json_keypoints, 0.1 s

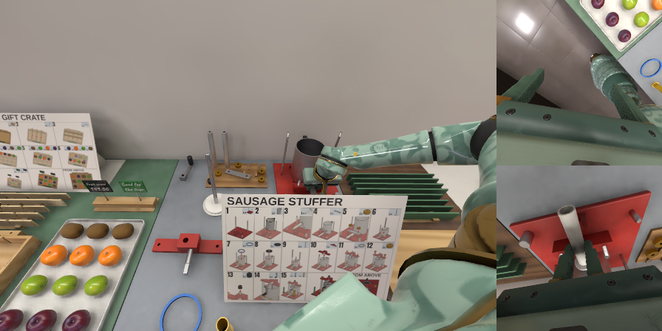R 407 -474 71, 29 -19 -94, 49 87 -2, 19. L 300 443 342, 1 0 -100, 0 -100 0, 110. Base. Camera 116 -41 625, 63 -36 -69, -49 -87 0
{"right": {"points": [372.2, -451.1, 183.3, 397.9, -490.9, 71.3, 416.7, -457.2, 70.3]}, "left": {"points": [299.8, 443.2, 462.4, 300.4, 377.7, 342.7, 300.5, 507.7, 342.2]}, "base": [0.0, 0.0, 0.000]}

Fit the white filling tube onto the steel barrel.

{"right": {"points": [373.0, -451.5, 180.8, 403.5, -483.2, 68.7, 413.3, -465.8, 68.2]}, "left": {"points": [300.0, 443.0, 462.4, 300.6, 377.6, 342.7, 300.7, 507.6, 342.2]}}
